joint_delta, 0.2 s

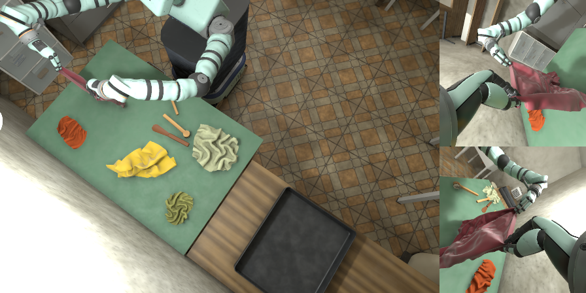R joints 114 57 -32 59 144 -109 -20, 694 -171 254, 27 25 -93, 2 97 26, 0, tips 13 31 105, 18 42 105, 4 39 105. L joints 126 50 -57 62 141 -82 -22, 694 25 254, 28 -24 -93, -3 97 -26, 0, tips 10 -33 105, 18 -40 105, 4 -43 106. Torso joints 39. Base. Camera 797 667 1245, -20 -15 -97, -57 82 -1

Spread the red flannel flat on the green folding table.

R552475508413478485453500t505535480i497476486m501488492 L533467513420486487468500t507466481i497522487m500513493
